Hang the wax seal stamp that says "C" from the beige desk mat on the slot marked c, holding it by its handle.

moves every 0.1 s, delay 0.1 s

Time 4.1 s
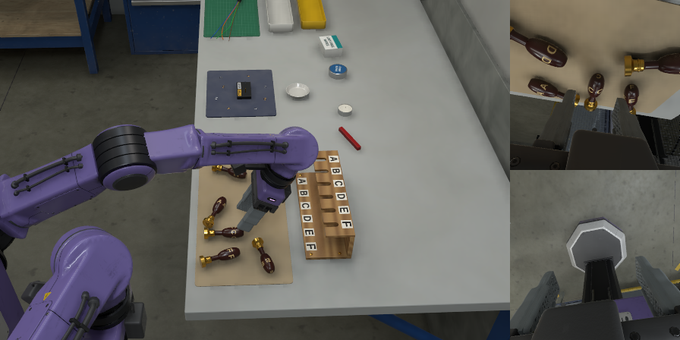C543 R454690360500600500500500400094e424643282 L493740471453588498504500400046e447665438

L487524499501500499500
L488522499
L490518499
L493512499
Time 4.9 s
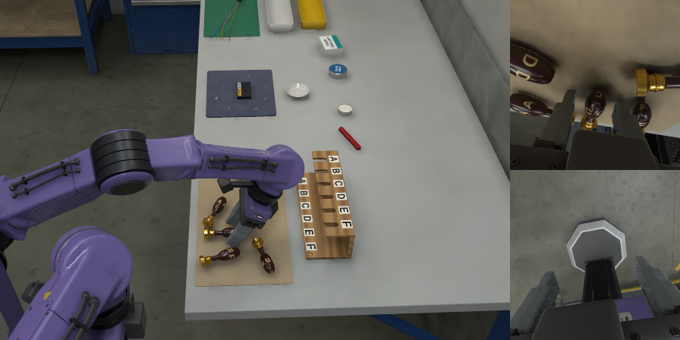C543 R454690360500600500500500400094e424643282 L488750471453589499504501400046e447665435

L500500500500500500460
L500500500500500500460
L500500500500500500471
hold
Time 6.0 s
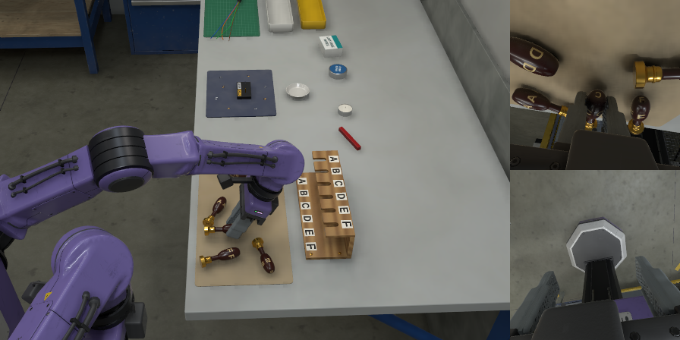C543 R454691360500600500500500400094e424643282 L488744471456590498503500400023e444660435

L516460512494507473500e471461502
L521467515492509467500e468462507
L525474517492509465500
L529480519492510464500
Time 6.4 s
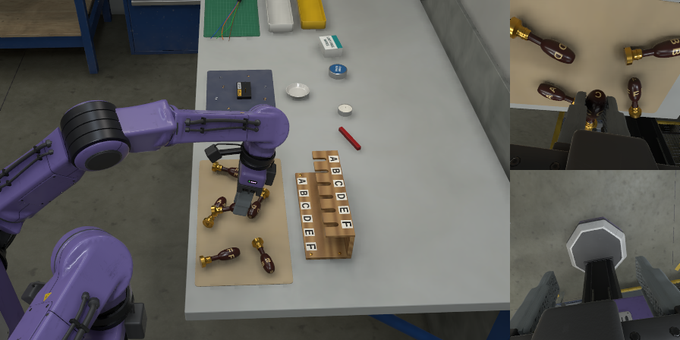C543 R454690360500600500500500400094e424644282 L494731475487599493493492401023e434647437

L531485520493509464500
L533489521493509464500
L534493521492509464500
L535496520492509464500e478504554
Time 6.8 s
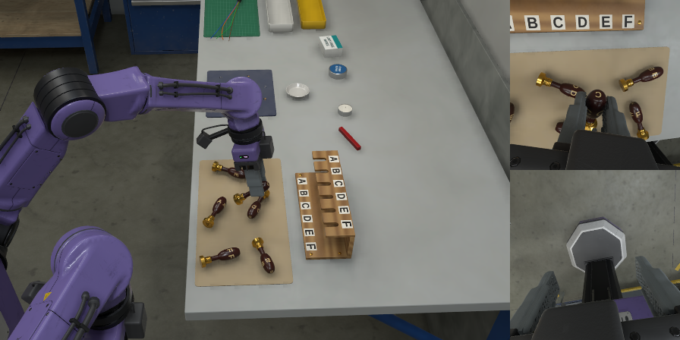C543 R454690360500600500500500400094e424644282 L505725482528594483477489403023e425642451

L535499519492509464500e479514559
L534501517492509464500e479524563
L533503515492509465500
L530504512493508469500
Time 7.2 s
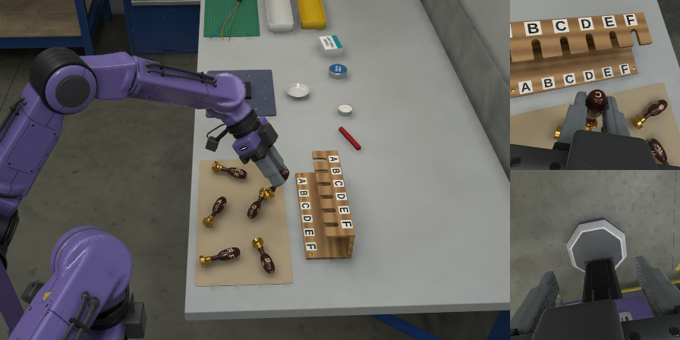C543 R454691360500600500500500400094e424644282 L518725488561572468462492408023e418649472

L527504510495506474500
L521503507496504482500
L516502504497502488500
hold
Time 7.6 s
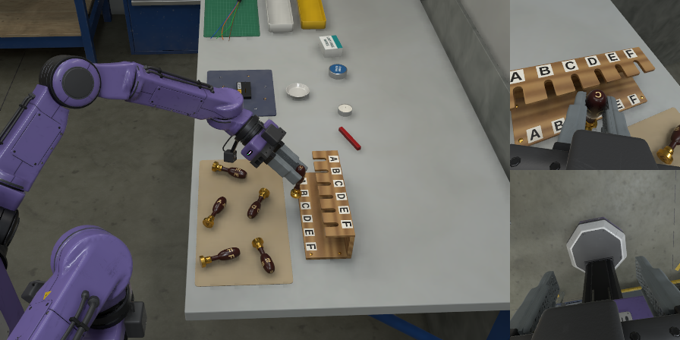C543 R454690360500600500500500400094e424644282 L527727492576550459454499411023e417661484

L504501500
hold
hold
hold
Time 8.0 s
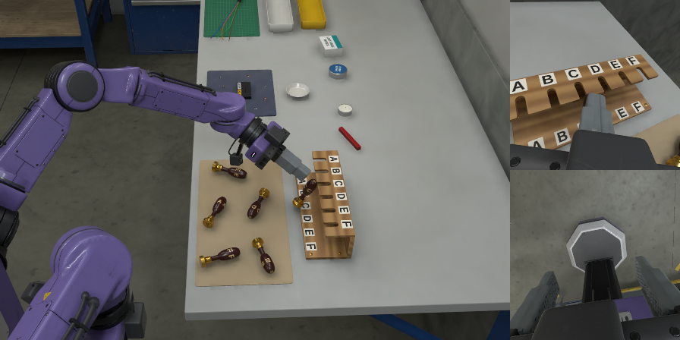C543 R454690360500600500500500400094e424644282 L528727492578547459453499412000e417663485

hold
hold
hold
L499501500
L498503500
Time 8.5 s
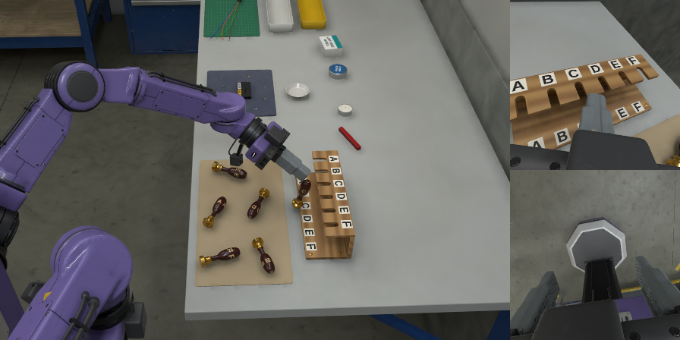C543 R454690360500600500500500400094e424644282 L528727492578547459453499412000e417663485

L496507500
L494510501
L493512501
L493512501
